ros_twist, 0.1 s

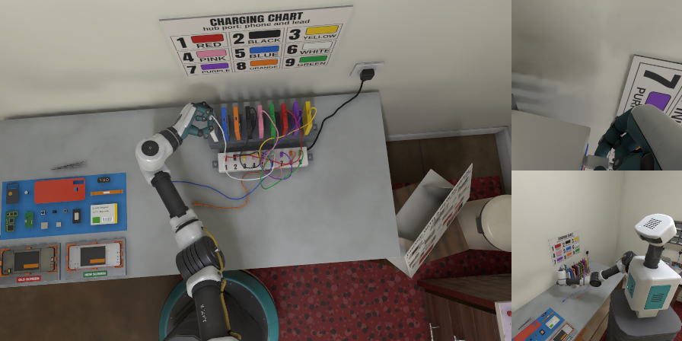R 498 -575 997, -54 -69 -48, 75 -66 11, 0, tips 14 38 104, 18 57 108, 7 45 63, -10 43 56, -22 42 51. Base. Camera 165 -430 2091, 13 -11 -99, -70 -71 -1

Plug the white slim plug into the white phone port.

twist: {linear: {x: -0.006, y: 0.010, z: 0.001}, angular: {x: -0.14, y: -0.08, z: -0.07}}
gripper: {position: 0.000}
thumb: {thumb_x: 0.000, thumb_y: 0.000, thumb_z: 0.000}
index: {index_x: 0.000, index_y: 0.000, index_z: 0.000}
middle: {middle_x: 0.000, middle_y: 0.000, middle_z: 0.000}
ring: {ring_x: 0.000, ring_y: 0.000, ring_z: 0.000}
little: {little_x: 0.000, little_y: 0.000, little_z: 0.000}
cmd_vel: {linear: {x: 0.000, y: 0.000}, angular: {z: 0.00}}
